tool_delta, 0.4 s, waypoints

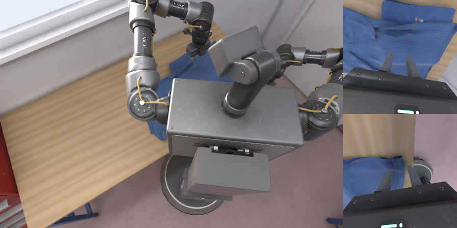R 470 975 585, -4 100 5, 66 6 -75, 42. L 117 818 692, 1 99 12, 86 -7 50, 35. Base. Camera 1021, -2 91 41, 100 2 0

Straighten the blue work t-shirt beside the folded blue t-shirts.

R500500504501500519500 L500500500499500500500 B500500500
